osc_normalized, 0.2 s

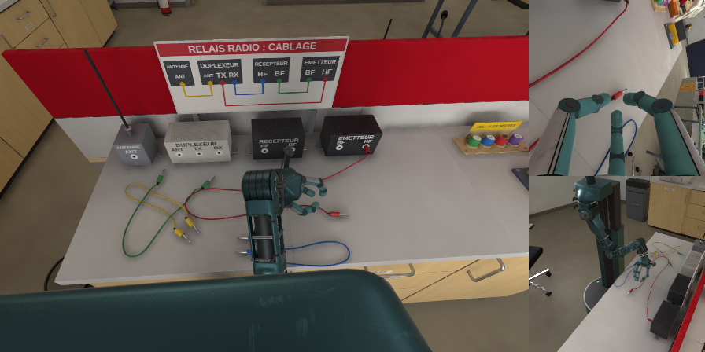R 201 443 75, 78 8 -63, 39 -84 38, 23, tips 0 -20 153, 17 10 153, -17 10 153. Base. Head 86 52. Camera 35 75 653, 4 61 -79, 100 -7 0

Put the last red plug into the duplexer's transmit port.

[0.005, -0.050, -0.060, -0.010, 0.012, -0.236, 0.68, 0.000, 0.000, 0.000, 0.000, 0.000, 0.000, 0.000, 0.000, 0.000, 0.000, 0.000, 0.000, 0.000, 0.000]
